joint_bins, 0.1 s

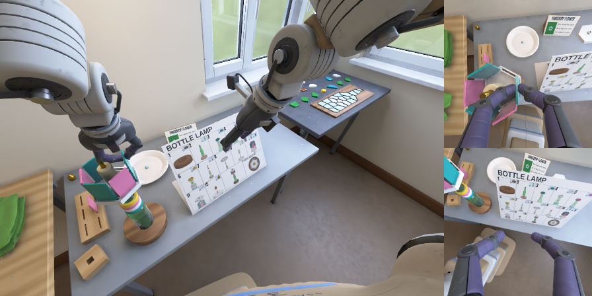R joints 136 33 -106 130 -65 10 -105, 379 -168 390, 38 18 -91, 42 -91 0, 46, tips 0 -31 146, 0 31 147. L joints 131 -2 -118 96 -67 15 -74, 456 101 355, 38 11 -92, 22 -97 -3, 0, tips 0 6 145, 0 -9 146. Torso joints 506. Base. Head -20 45. Camera 97 -29 678, 66 -24 -71, -34 -94 0

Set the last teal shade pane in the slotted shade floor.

128 128 128 128 128 128 128 93 128 128 128 128 128 128 128 127 128 127 128 128 128 0 128 128 128 128 128 128 128 128 128 128 128 128
